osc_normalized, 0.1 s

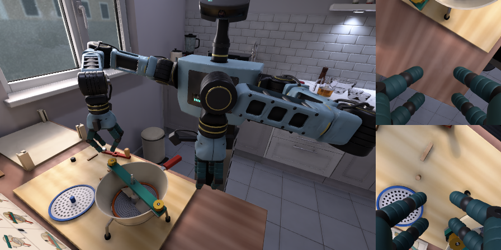R 421 -254 1036, 1 0 -100, -52 85 0, 26, tips 18 -21 131, 19 21 131, -19 20 131, -19 -20 131. L 440 115 1088, 1 -1 -100, -89 -45 -1, 34, tips 19 25 131, 19 -25 131, -19 -25 131, -19 25 131. Base. Camera 751 203 1422, -78 -36 -51, -44 90 4

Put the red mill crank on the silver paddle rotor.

[-0.095, -0.094, -0.076, 0.000, 0.001, 0.256, 0.54, 0.000, 0.000, 0.000, 0.000, 0.000, 0.000, 0.000, 0.000, 0.000, 0.000, 0.000, 0.000, -0.041, 0.043, -0.010, 0.000, 0.000, 0.000, 0.39, 0.000, 0.000, 0.000, 0.000, 0.000, 0.000, 0.000, 0.000, 0.000, 0.000, 0.000, 0.000, 0.000, 0.000, 0.000]
